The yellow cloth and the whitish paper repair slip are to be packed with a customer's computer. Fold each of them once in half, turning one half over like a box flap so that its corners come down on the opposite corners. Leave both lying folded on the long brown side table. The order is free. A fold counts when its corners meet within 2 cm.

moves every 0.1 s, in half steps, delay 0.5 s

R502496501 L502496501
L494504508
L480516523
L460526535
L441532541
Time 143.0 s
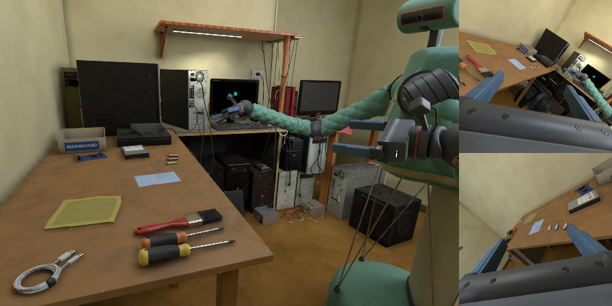C516 R492548594438507422430540559110e643578672 L569531407422507562558469576110e701614389

L424536539
L415534536
L409530530
L403526523
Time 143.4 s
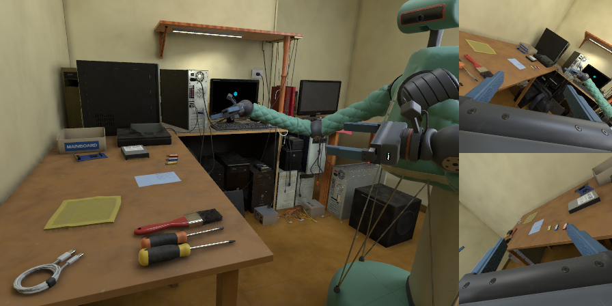C516 R492548594438507422430540559110e643578672 L564534412422507562558469576110e699615390

L398522516499498498500
L397520512496496495489
L395520506492492488500
L398520501489488478480
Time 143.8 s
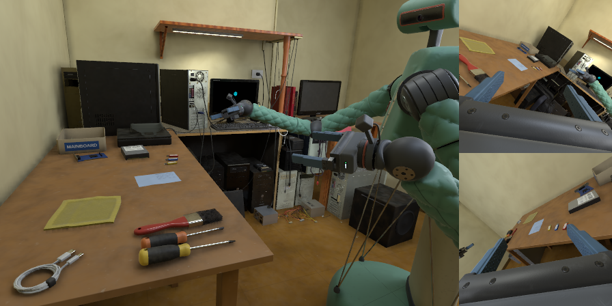C516 R492548594438507422430540559110e643578672 L546542419422507562558469576110e686618387

L399518497488484474500
L398516493486482473492
L395514490486482473500
L396512487486482473491
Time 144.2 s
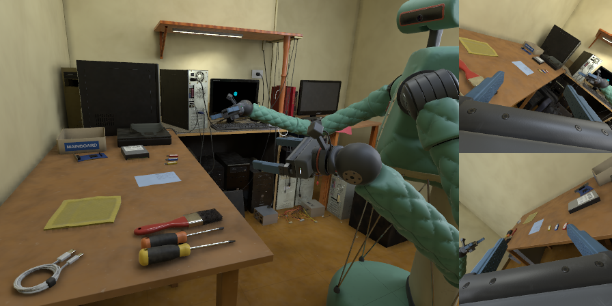C516 R492548594438507422430540559110e643578672 L520549423421514559553468579093e667615379

L397512485486482473500
L397510483486482473492
L399508482486480475500
L398506480486480475491e387396465
